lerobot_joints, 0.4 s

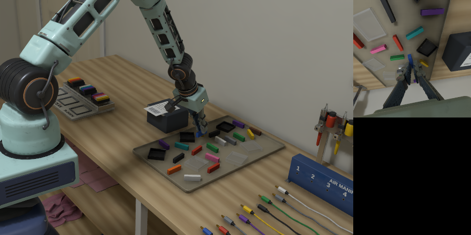R joints -11 45 -4 106 60 5 -63, 632 90 839, 45 9 -89, -22 98 -1, 9. Torso joints 368. Base. Camera -236 -904 1533, 54 71 -45, 81 -58 6
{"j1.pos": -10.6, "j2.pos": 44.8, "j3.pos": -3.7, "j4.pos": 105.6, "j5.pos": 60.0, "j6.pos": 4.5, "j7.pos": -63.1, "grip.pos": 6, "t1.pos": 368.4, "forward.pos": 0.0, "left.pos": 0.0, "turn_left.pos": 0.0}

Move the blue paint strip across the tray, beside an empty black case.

{"j1.pos": -2.1, "j2.pos": 48.1, "j3.pos": 7.1, "j4.pos": 106.2, "j5.pos": 58.7, "j6.pos": -2.0, "j7.pos": -67.0, "grip.pos": 4, "t1.pos": 368.5, "forward.pos": 0.0, "left.pos": 0.0, "turn_left.pos": 0.0}
